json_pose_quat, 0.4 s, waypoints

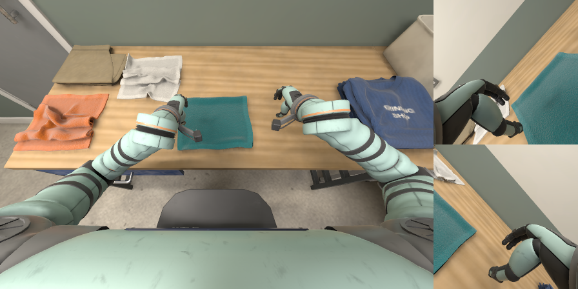R 445 -202 934, 29 0 -96, 96 0 29, 46, tips 13 10 104, 18 68 105, 3 69 106. L 422 107 923, 30 0 -96, -96 1 -30, 46, tips 12 -10 105, 18 -69 105, 3 -69 106. Base. Head 0 57. Camera 139 -1 1317, 40 0 -92, 0 -100 0
{"right": {"position": [0.445, -0.202, 0.934], "rotation": [0.103, 0.700, 0.699, 0.107], "gripper": 0.046, "thumb": [0.013, 0.010, 0.104], "index": [0.018, 0.068, 0.105], "middle": [0.003, 0.069, 0.106]}, "left": {"position": [0.422, 0.107, 0.923], "rotation": [0.107, -0.697, 0.701, -0.104], "gripper": 0.046, "thumb": [0.012, -0.010, 0.105], "index": [0.018, -0.069, 0.105], "middle": [0.003, -0.069, 0.106]}, "base": [0.000, 0.000, 0.000], "head": [0.001, 1.000]}

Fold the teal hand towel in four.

{"right": {"position": [0.415, -0.179, 0.928], "rotation": [0.077, 0.520, 0.845, 0.099], "thumb": [0.013, 0.009, 0.104], "index": [0.018, 0.069, 0.105], "middle": [0.003, 0.070, 0.106]}, "left": {"position": [0.475, 0.050, 0.925], "rotation": [0.079, -0.519, 0.849, -0.066], "thumb": [0.012, -0.009, 0.105]}, "head": [-0.002, 0.999]}
